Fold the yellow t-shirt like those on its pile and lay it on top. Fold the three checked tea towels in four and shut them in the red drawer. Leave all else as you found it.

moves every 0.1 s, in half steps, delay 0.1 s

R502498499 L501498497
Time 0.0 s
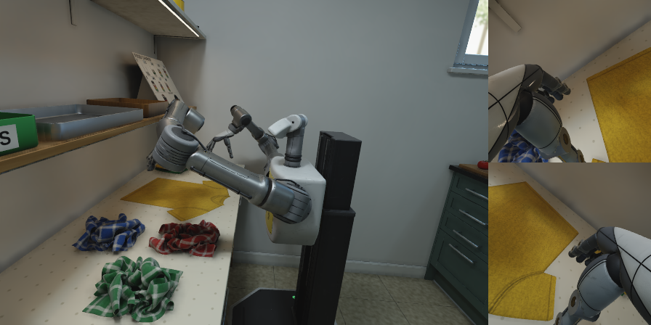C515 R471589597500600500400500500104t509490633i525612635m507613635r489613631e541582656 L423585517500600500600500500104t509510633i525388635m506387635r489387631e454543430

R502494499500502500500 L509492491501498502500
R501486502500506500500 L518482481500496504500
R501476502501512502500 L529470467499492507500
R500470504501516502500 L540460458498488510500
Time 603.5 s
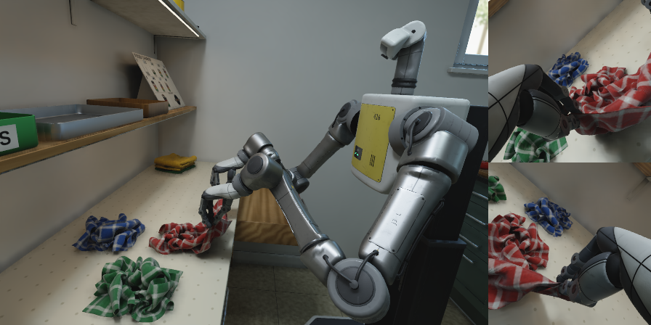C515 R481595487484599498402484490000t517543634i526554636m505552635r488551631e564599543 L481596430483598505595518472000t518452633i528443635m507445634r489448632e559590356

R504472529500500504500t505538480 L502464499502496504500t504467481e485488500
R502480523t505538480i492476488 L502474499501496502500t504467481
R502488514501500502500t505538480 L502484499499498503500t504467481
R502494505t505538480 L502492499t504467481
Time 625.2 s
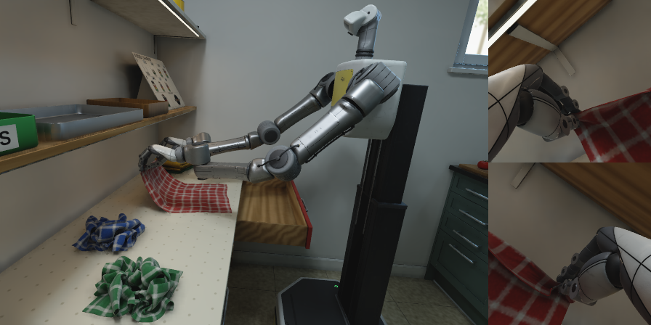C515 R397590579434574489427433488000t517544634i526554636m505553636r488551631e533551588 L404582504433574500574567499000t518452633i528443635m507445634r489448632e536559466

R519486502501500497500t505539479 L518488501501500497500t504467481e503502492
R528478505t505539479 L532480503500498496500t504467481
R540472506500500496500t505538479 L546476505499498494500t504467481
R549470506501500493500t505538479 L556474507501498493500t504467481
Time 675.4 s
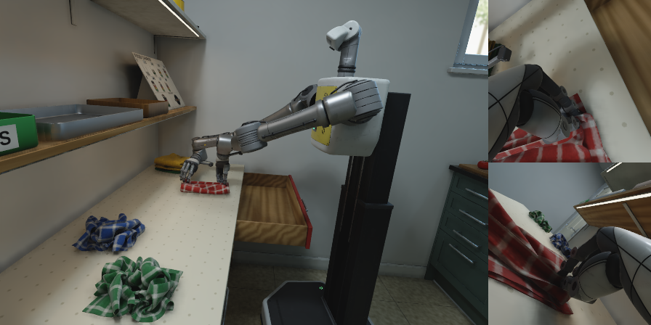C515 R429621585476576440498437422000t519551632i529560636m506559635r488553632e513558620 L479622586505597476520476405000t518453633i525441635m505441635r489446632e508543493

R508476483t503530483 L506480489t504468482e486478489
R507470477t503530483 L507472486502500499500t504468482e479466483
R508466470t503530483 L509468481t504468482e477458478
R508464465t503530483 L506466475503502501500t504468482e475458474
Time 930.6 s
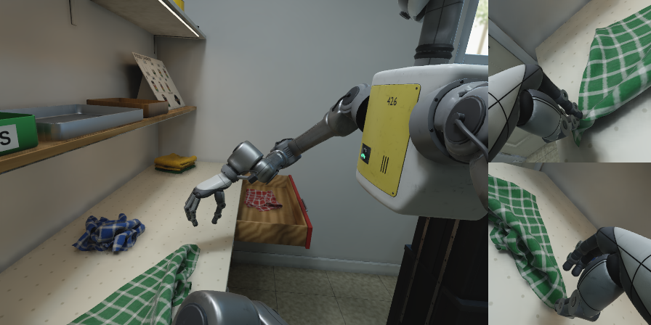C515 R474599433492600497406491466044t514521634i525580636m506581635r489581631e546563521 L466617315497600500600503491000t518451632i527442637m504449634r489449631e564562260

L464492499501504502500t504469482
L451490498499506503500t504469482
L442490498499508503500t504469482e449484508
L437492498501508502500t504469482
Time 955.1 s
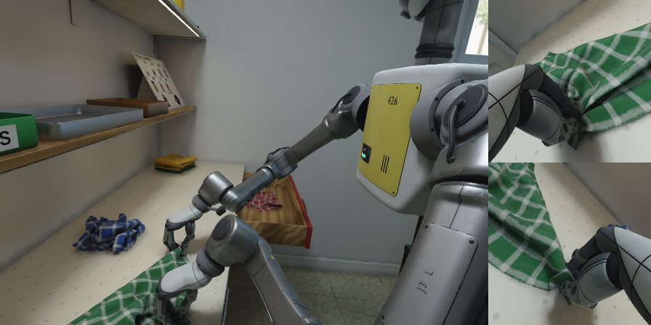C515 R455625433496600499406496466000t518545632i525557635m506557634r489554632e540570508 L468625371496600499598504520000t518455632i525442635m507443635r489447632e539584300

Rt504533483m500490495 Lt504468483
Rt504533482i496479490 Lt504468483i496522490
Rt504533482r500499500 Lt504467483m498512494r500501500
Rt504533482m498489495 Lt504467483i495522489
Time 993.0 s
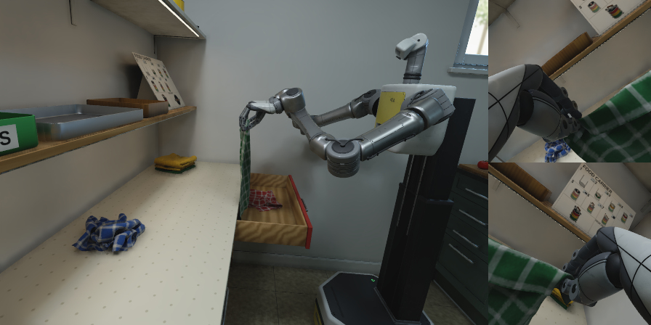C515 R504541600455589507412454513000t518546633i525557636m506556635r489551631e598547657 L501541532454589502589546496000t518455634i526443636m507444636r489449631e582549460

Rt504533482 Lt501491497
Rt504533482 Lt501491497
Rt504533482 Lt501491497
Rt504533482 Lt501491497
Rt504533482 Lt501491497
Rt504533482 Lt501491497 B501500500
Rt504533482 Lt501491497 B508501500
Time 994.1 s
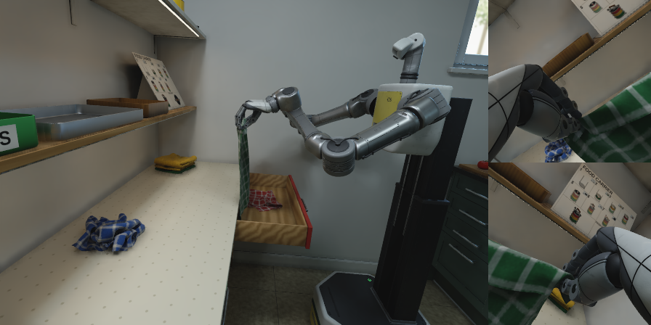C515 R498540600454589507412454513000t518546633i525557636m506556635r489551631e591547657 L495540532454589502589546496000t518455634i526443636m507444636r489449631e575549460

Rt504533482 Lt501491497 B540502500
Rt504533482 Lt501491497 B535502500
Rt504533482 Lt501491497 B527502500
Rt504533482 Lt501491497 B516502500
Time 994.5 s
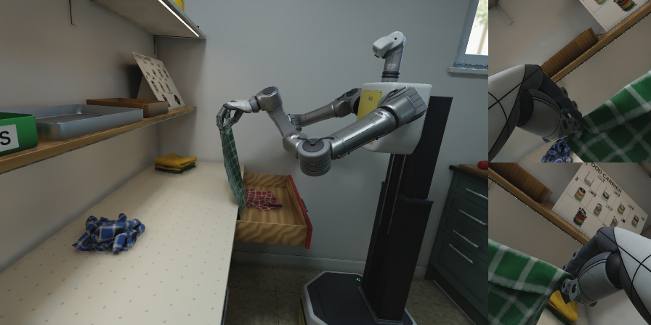C515 R479541600455589507412454513000t518546633i525557636m506556635r489551631e574547657 L476541532455589502589545496000t518455634i526443636m507444636r489449631e558549460

Rt504533482 Lt501491497
Rt504533482 Lt501491497
Rt504533482 Lt501491497
Rt504533482 Lt501491497
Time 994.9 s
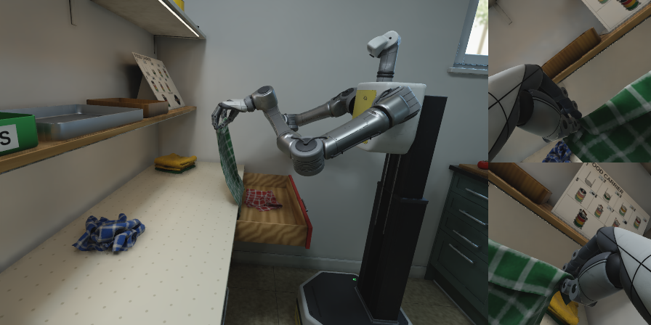C515 R476540599455589507412454513000t518546633i525557636m506556635r489551631e570547657 L473540531454589502589546496000t518455634i526443636m507444636r489449631e554549459

Rt504533482 Lt501491497
Rt504533482 Lt501491497
Rt504533482 Lt501491497
Rt504533482 Lt501491497
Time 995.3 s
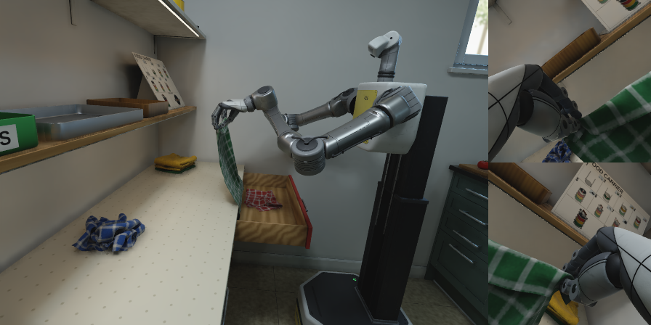C515 R476541600455589507412454513000t518546633i525557636m506556635r489551631e570547656 L473541531455589502589545496000t518455634i526443636m507444636r489449631e554549459

Rt504533482 Lt501491497
Rt504533482 Lt501491497
Rt504533482 Lt501491497
Rt504533482 Lt501491497
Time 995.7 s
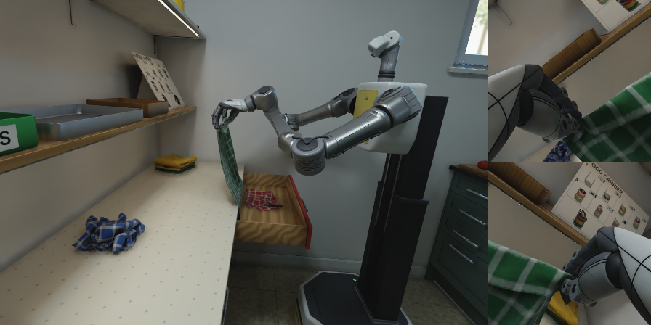C515 R476541600455589507412454513000t518546633i525557636m506556635r489551631e570547656 L473541531454589502589546496000t518455634i526443636m507444636r489449631e554549459

Rt504533482 Lt501491497
R504498500t504533482 L505498502t501491497
R505502506t504533482 L506498508t501491497
R505508515t504533482 L505500515t501491497
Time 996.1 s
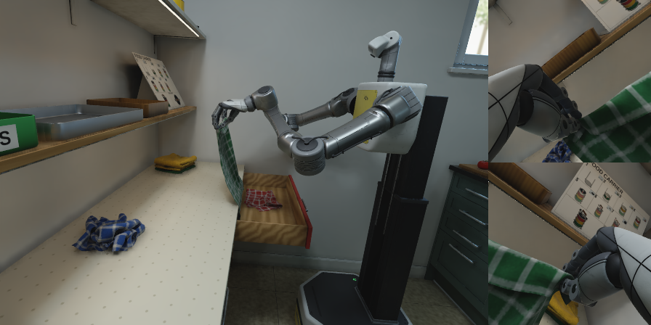C515 R476541600455589507412454513000t518546633i525557636m506556635r489551631e570547656 L473541532454589502589546496000t518455634i526443636m507444636r489449631e554549459

R504514524499500498500t504533482 L505502522499500498500t501491497
R504518529t504533482 L504504524t501491497
R504520524499500498500t504533482 L504504524t501491497
R504520518t504533482 L504506518501500497500t501491497
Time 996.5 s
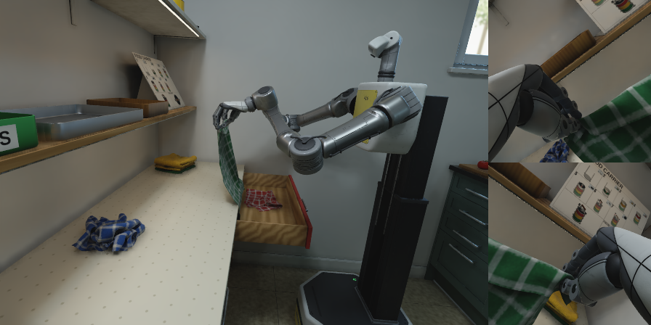C515 R476544604456589506412455513000t518546633i525557636m506556635r489551631e573548660 L474542536455589501589545496000t518455634i526443636m507444636r489449631e553549463

R500520509499500498500t504533482 L501508508t501491497
R495522502t504533482 L496512502t501491497
R489522501501500497500t504533482 L488516499t501491497
R482522499t504533482 L482518499499500498500t501491497
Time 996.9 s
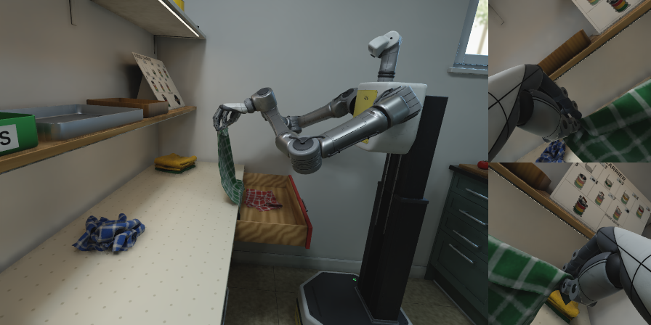C515 R476549607457590506411456513000t518546633i525557636m506556635r489551631e576550661 L473544539456590502590544496000t518455634i526443636m507444636r489449631e553550466

R476520500t504533482 L476520500t501491497
R473520499499500498500t504533482 L471524500501500497500t501491497
R471520500t504533482 L471524498t501491497
R469522499t504533482e487498486 L471524498t501491497e496496506
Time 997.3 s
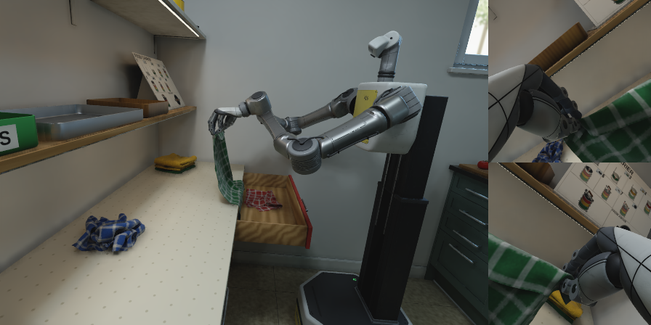C515 R471554608459591506410458513000t518546633i525557636m505556635r489551631e575551659 L468549539458591501591542496000t518455634i526443636m507444636r489449631e553550467

R469522499500500500500t504533482 L469524499500500500500t501491497
R471520500t504533482 L471524498t501491497
R474520501499500498500t504533482 L474524501502500499500t501491497
R476522500t504533482 L476524500501500497500t501491497
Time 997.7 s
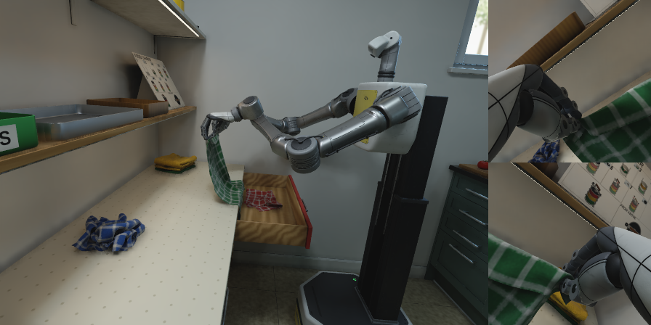C515 R463560608459591506410459513000t518546633i525557636m506556635r489551631e572551656 L461555539459591501591541496000t518455634i526443636m507444636r489449631e552550468

R478522499499500498500t504533482 L478522499t501491497
R478522501t504533482 L479524498499500498500t501491497
R480522500499500498500t504533482 L479524498t501491497
R479524498t504533482 L478524499501500497500t501491497
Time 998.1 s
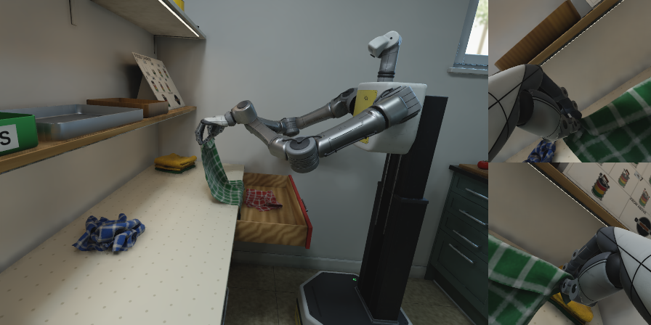C515 R458565608461592505409461513000t518546633i525557636m506556635r489551631e571552653 L455561539461592501592539496000t518455634i526443636m507444636r489449631e552550471

R478524499501500497500t504533482 L478524501t501491497
R478522499t504533482 L480522500501500497500t501491497
R480522500499502498500t504533482 L479522498t501491497
R480524500499500498500t504533482 L479522498t501491497
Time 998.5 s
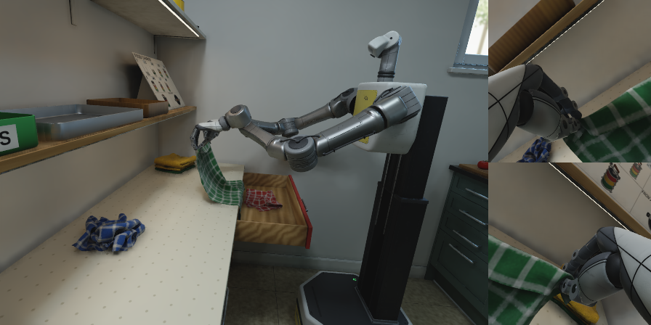C515 R452571608463593506408463513000t518546633i525557636m506556635r489551631e568552649 L450566540463593501593537496000t518455634i526443636m507444636r489449631e551550474

R480524500499500498500t504533482 L480524500499500498500t501491497
R479522498499500498500t504533482 L479524498t501491497
R479522498499500498500t504533482 L479524498501500497500t501491497
R480524500501500497500t504533482 L480524500500500496500t501491497e492486521
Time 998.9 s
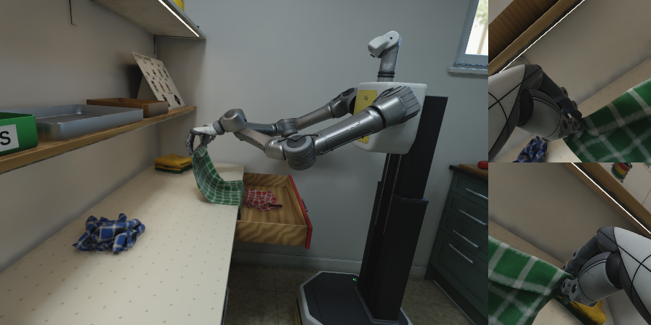C515 R448577608466594505407465514000t518546633i525557636m505556635r489551631e566552645 L445572540465594501593535496000t518455634i526443636m507444636r489449631e550550478

R480526500500500496500t504533482 L480524500t501491497
R480522500t504533482 L481522498501500497500t501491497
R483518501499500498500t504533482 L484520499501500497500t501491497
R488516499t504533482 L488516499t501491497
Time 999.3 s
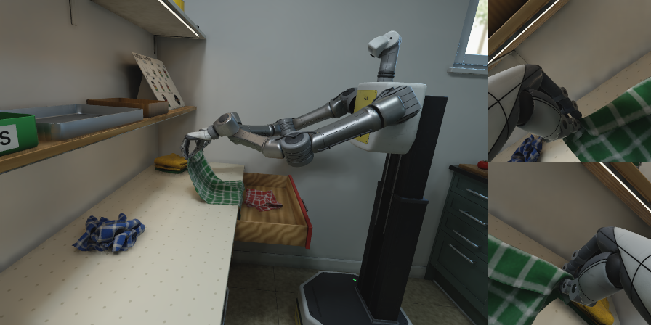C515 R442583609468595505406468513000t518546633i525557636m505556635r489551631e563552640 L440578540468595501595532496000t518455634i526443636m507444636r489449631e549548482

R493512499t504533482 L493512499500500500500t501491497
R496506500500500500500t504533482e490492487 L495506498t501491497
Rt504533482e490490492 L499500498500500500500t501491497
Rt504533482 Lt501491497
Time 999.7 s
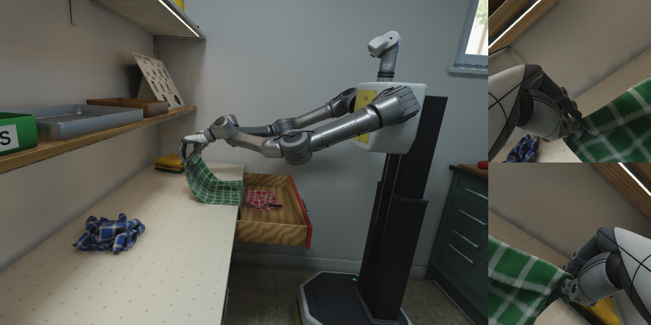C515 R440586609469595504406469513000t518546633i525557636m505556635r489551631e562551638 L437581540469595501595531496000t518455634i526443636m507444636r489449631e549547485

Rt504533482 Lt501491497
Rt504533482 Lt501491497
Rt504533482 Lt501491497
Rt504533482 Lt501491497
Rt504533482 Lt501491497
R505494498t504533482 L506494499t501491497
R512486497t504533482 L511486499t501491497
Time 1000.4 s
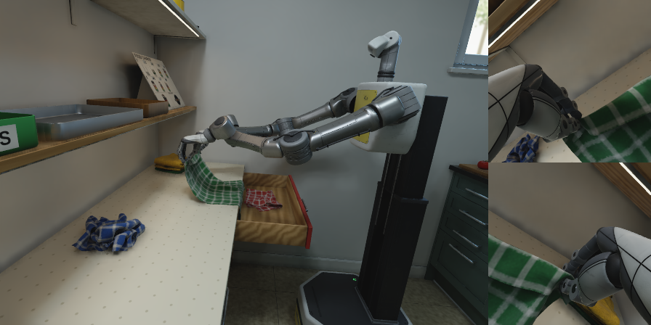C515 R440586609469595504406469513000t518546633i525557636m505556635r489551631e562551638 L437581540469595501595531496000t518455634i526443636m507444636r489449631e549547485

R519478498501502502500t504533482 L519476498501500502500t501491497
R524470500502502504500t504533482 L525468497500500504500t501491497
R530466497502502504500t504533482 L529462496500500504500t501491497
R531462497500502504500t504533482 L532460498t501491497
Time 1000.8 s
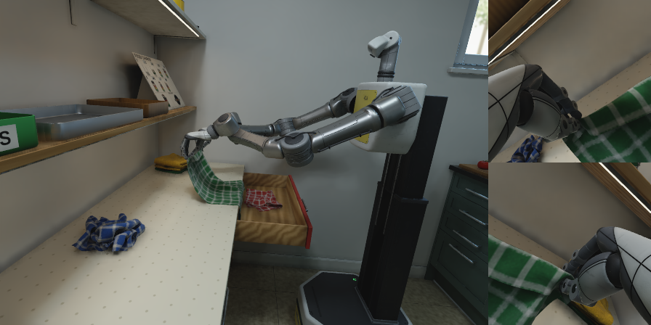C515 R444581609467594505407467514000t518546633i525557636m505556635r489551631e564551641 L441576540467594501594533496000t518455634i526443636m507444636r489449631e549548481

R532462498500502504500t504533482 L534460498502500504500t501491497
R534462498502502504500t504533482 L534460498500500504500t501491497
R536464497502502504500t504533482 L534460498500500504500t501491497
R536462497500500504500t504533482 L536460497t501491497e500494480
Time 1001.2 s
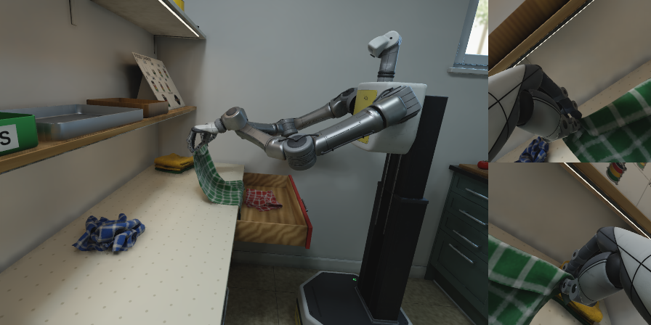C515 R450573608464593506408464516000t518546633i525557636m505556635r489551631e567552646 L448568540464593501593536496000t518455634i526443636m507444636r489449631e551550476

R536464497500500504500t504533482 L537462499500500504500t501491497
R536464497502502504500t504533482e506494517 L537462499500500504500t501491497
R536464497502502504500t504533482 L536462497t501491497
R538464496t504533482 L536464497501500502500t501491497
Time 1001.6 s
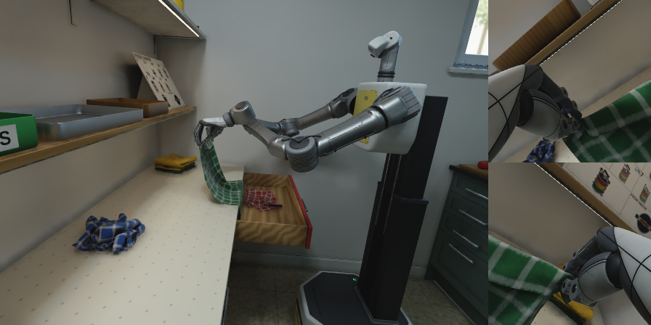C515 R458566608461592507410460516000t518546633i525557636m505556635r489551631e570553651 L455560539461592502592539497000t518455634i526443636m507444636r489449631e551550471

R538464496501500502500t504533482 L539464498500500504500t501491497
R538464496501500502500t504533482 L540464497t501491497
R539462498501500502500t504533482 L539462498499500503500t501491497
R540462497501500502500t504533482 L539462498t501491497e498490490
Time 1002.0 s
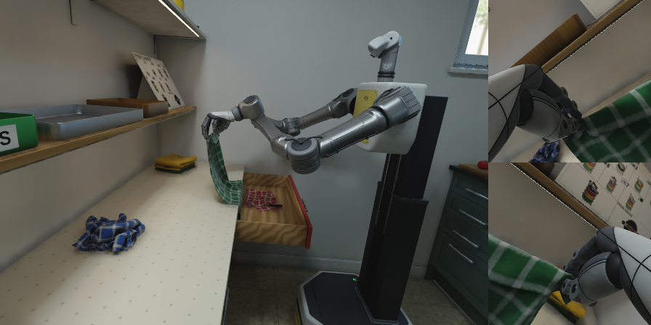C515 R466558608459591507411458516000t518546633i525557636m505556635r489551631e572552655 L463552539458591502591542497000t518455634i526443636m507444636r489449631e552550468

R540462497501500502500t504533482 L540462497501500502500t501491497
R542464496502500504500t504533482 L542464496501500502500t501491497
R542468496t504533482 L542470496499500503500t501491497
R544474495501500502500t504533482e506494513 L543472498499500503500t501491497
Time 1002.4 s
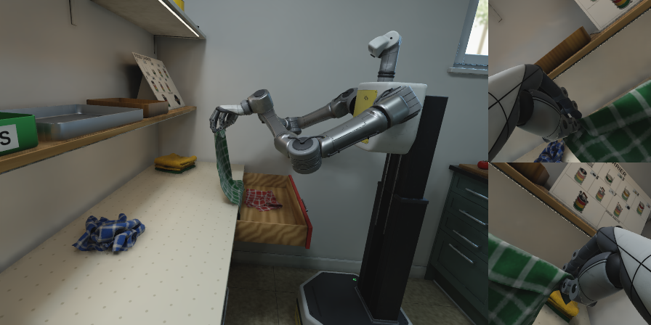C515 R474551607456590508412456516000t518546633i525557636m505556635r489551631e575552658 L471545539456590502590544497000t518455634i526443636m507444636r489449631e553549466

R544478495t504533482e508496514 L546476499t501491497
R547482496501502502500t504533482e509500509 L548482498501500502500t501491497
R551484496t504533482 L551486496t501491497
R555486495501500502500t504533482 L555488495t501491497
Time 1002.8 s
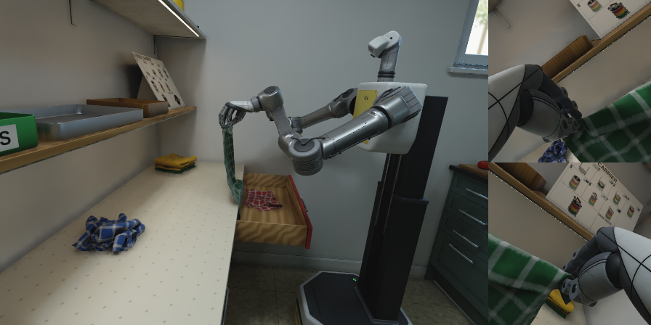C515 R484546607455589508413454516000t518546633i525557636m505556635r489551631e577551662 L481540538454589502589546497000t518455634i526443636m507444636r489449631e553550464

R553488496t504533482 L554488497498500501500t501491497e503504497
R551490496t504533482 L552490498t501491497e503502497
R545498497500500500500t504533482 L545496497t501491497e505506498
R534506498t504533482 L534506498500500500500t501491497e508510499
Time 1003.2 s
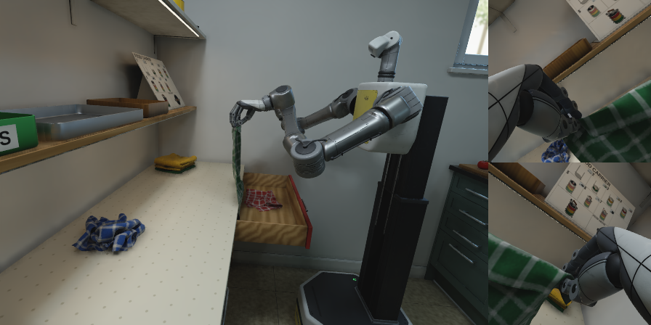C515 R495544607454588508413453516000t518546633i525557636m505556635r489551631e581553665 L492538538453588502588547496000t518455634i526443636m507444636r489449631e555552463

R523512498t504533482 L523514498t501491497e508514499
R516516497t504533482 L514518498t501491497e507512497
R509514496t504533482 L511514499t501491497
Rt504533482 Lt501491497
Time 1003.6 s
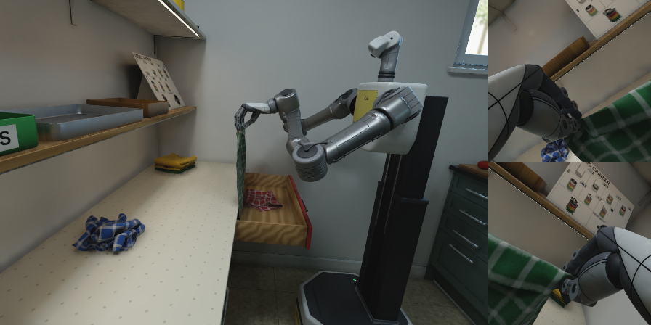C515 R499547606454588508413453516000t518546633i525557636m505556635r489551631e584555666 L496541538453588502588547496000t518455634i526443636m507444636r489449631e557555462

R504500498t504533482 Lt501491497
Rt504533482 Lt501491497
Rt504533482 Lt501491497
Rt504533482 Lt501491497
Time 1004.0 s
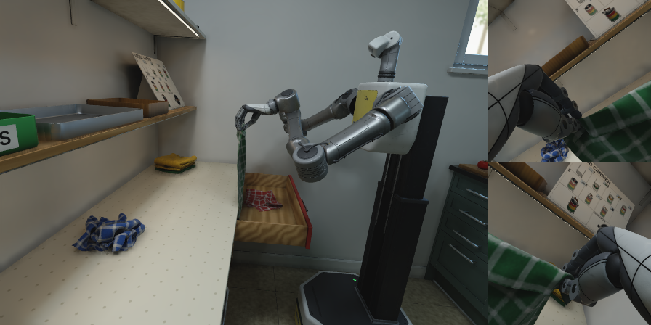C515 R499548606454588508413453516000t518546633i525557636m505556635r489551631e585556666 L497542538453588502588547496000t518455634i526443636m507444636r489449631e557555462

Rt504533482 Lt501491497
Rt504533482 Lt501491497
Rt504533482 Lt501491497
Rt504533482 Lt501491497
